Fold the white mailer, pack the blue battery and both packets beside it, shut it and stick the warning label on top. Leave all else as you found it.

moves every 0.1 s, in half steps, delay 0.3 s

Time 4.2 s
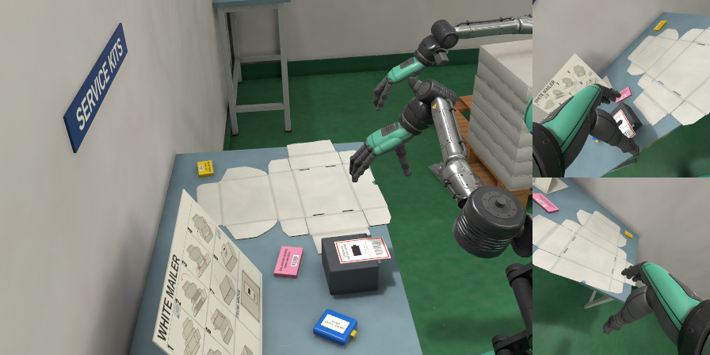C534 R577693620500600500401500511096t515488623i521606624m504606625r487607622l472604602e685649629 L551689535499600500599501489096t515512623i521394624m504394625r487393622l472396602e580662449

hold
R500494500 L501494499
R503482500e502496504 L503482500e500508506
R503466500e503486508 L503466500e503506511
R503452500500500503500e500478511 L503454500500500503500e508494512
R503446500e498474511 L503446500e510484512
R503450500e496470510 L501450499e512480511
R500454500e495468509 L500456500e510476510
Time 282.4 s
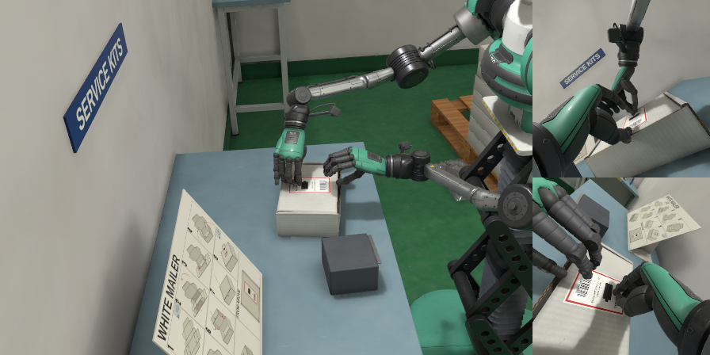C534 R503725582498600493473493404000t514542621i523550625m503548624r488551622l472588610e585673640 L529718580421560509560580493039t515482625i521429625m504428625r487428621l473426610e622695499

R535512497l501502499 L471472410499510486500t501491499e500446415
R547512497m500501501 L464480409498514482500t500490499e494436415
R549512497i500499500 L458484410496516477500t500493499e490424420
R549512497 L456490410498518473500e489418427
R549512497m500501501 L456490410498518473500e486414435
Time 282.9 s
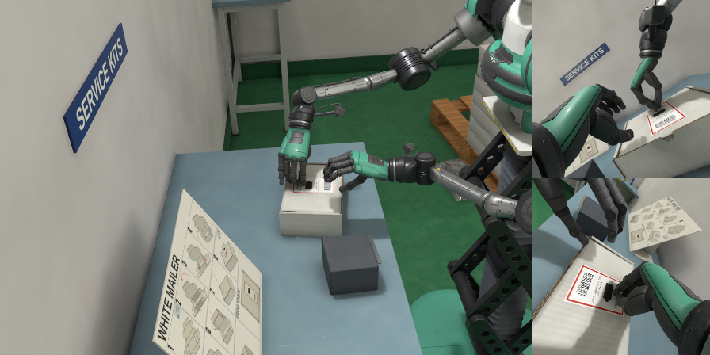C534 R508725582497600493473493404000t513542621i522550625m503549624r488551622l472588610e588676642 L526711561426566513565575490040t515483625i521429625m504428625r487428621l473426610e623687483

R545512501 L456490407498518473500
R541512508t500501500 L457490408499518475500
R529512522m500501501 L462490418499516477500
R514512535 L465492426499516477500
R497512535m501499500 L471492443499512483500
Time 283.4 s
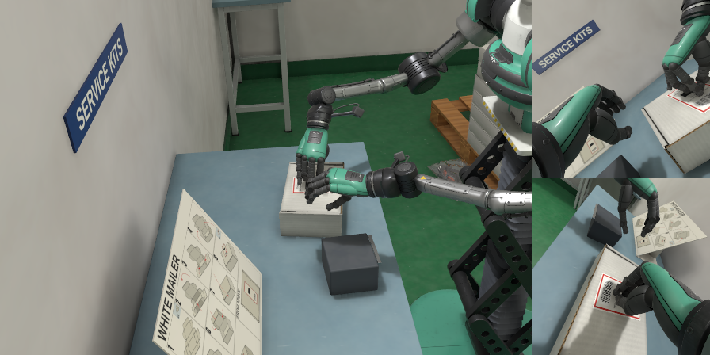C534 R519726581497600493473492404000t513542622i522550626m503549624r488550621l472587610e596683649 L515709537446581521578558475036t515479624i521429625m504428625r487428621l473426610e619665464

R474510528i499498499 L483494468500504492500
R457510520
R447510513
R442508512
R442508509t501507498i499496499m500499500 L496500502
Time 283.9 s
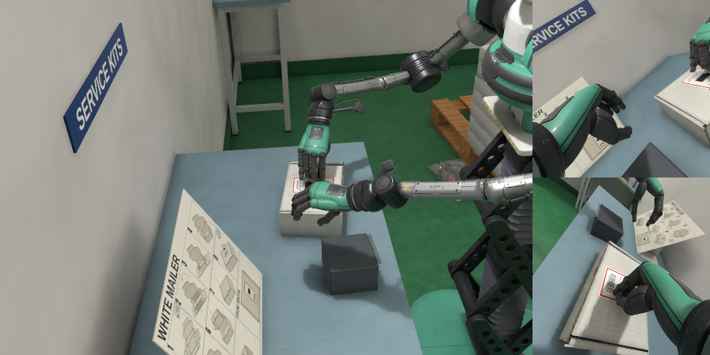C534 R518726587498600493473492404000t513542622i522550625m504549624r488550621l472587610e598684652 L509707522460588526582547467036t515479624i521429625m504428625r487428621l473426610e614648459

R449508502t503523491i498487495m500495498l500502499
R463510487t506536479i497479489m501491495l500501500
R476510470t507538477i496479488m501490495
R486510454m501491495
R495510449
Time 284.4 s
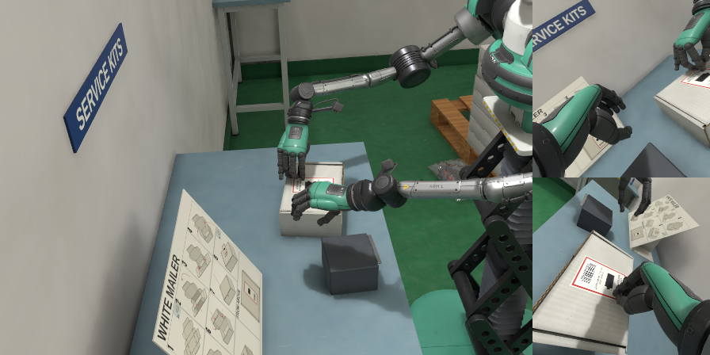C534 R504726587498600493473493404000t514546621i523546624m504547624r488550621l472587610e586674643 L509707523460588525582547467036t515479624i521429625m504428625r487428621l473426610e614648459

R505510453
R517510464t507533478
R537512477t506531479i498482490m499491495
R552512491t504524485i499486493m498493497l501501500
R559512495t503516491i500491496m499495499
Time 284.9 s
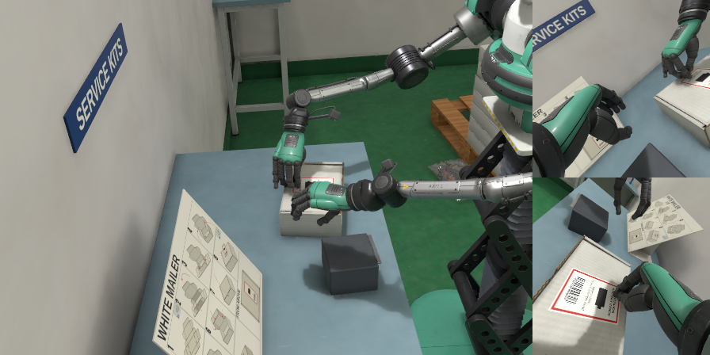C534 R504726576497600494473493404000t514549621i522547624m506549624r488551622l472588610e585673636 L509707523460588525582547467036t515479624i521429625m504428625r487428621l473426610e614648459

R559512495t503507495i502495498m501498500l501502499
R559512495t502499499i503500500m501500501
R548512495t499491502i499505502m500502502l500503499
R528512499m500502502
Rt499493501
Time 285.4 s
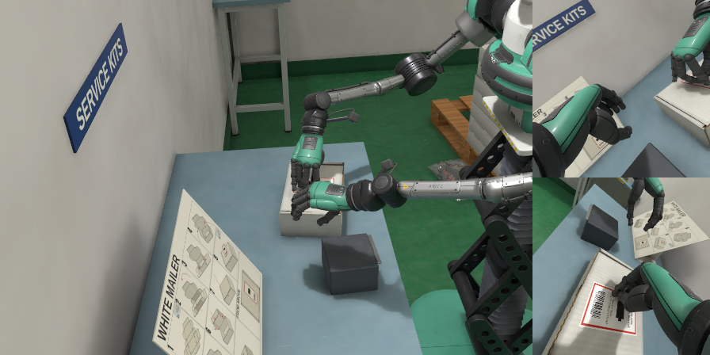C534 R517726574497600493473493404000t514549619i524546624m502549624r488550621l472587610e594682644 L509707523460588525582547467036t515479624i521429625m504428625r487428621l473426610e614648459

Rt499494501i501503501
hold
R503502506t498492502i502505502m499504503r500502500
R503484511501502499500t498482503i502516503m498514504r499512501l501498500
R502466524500506497500t498470503i503526504m499526503r498525502l501494500
R501460540497510497500t500472502i501524502m500524501r499522501l501493500
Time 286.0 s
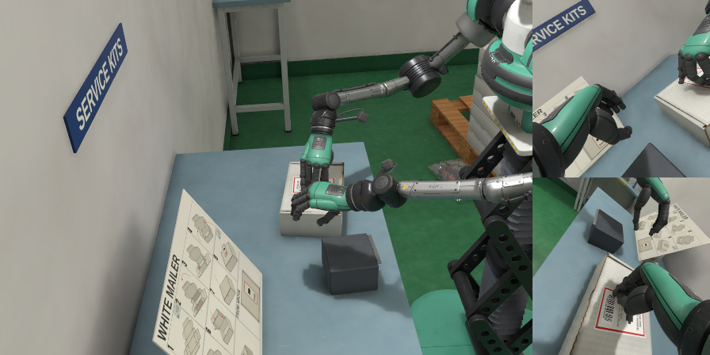C534 R520726574497600493473492404000t513546619i523548625m503549624r488551621l472589609e596684645 L509708523460588525582547467036t515479624i521429625m504428625r487428621l473426610e614648459

R504464558496516496500t501482501i500517499m501515499l500496499
R504470572494520495500i498509498m502509499r501505499l500500499e522500556
R503474582493522496500t501498501i497505498m502505499r501506499l500501500
R501474591493522496500t501500501i497502499m501503499
R503476593493524493500t502501501i498500499
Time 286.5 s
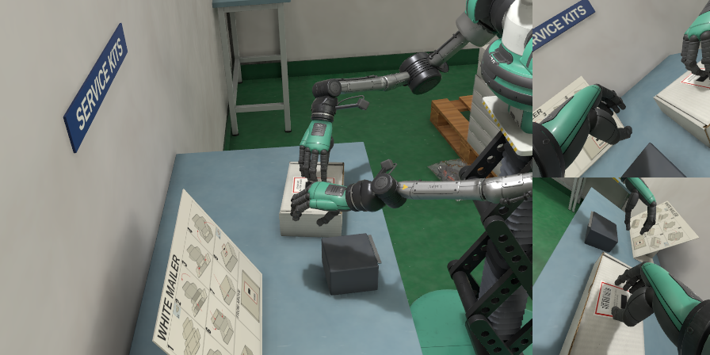C534 R521718584499600491464492407048t512514623i525577628m502576627r487575623l472581609e599684655 L509708523460588525582546467036t515479624i521429625m504428625r487428621l473426610e614648459

R503478593493524493500
R503478593494524495500
R503476593494524495500
R503476593493524493500t501501500i499499499m501499499
R503478593493524493500
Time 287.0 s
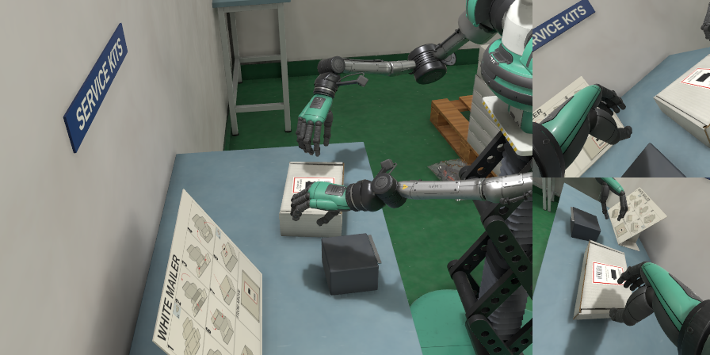C534 R522712605501599485446488417052t514513624i522580626m503580626r487580622l472582610e607684667 L509708523460588525582546467036t515479624i521429625m504428625r487428621l473426610e614648459

R503482576494520495500
R501490540
R500498508500502500500
hold
hold
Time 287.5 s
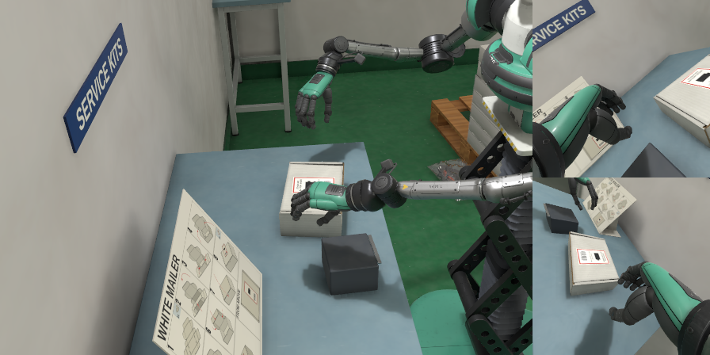C534 R522706629502598478428486432050t515514624i521579625m504579625r487580622l472582610e615681678 L509707523460588525582547467036t515479624i521429625m504428625r487428621l473426610e614648459

hold
hold
hold
hold
hold
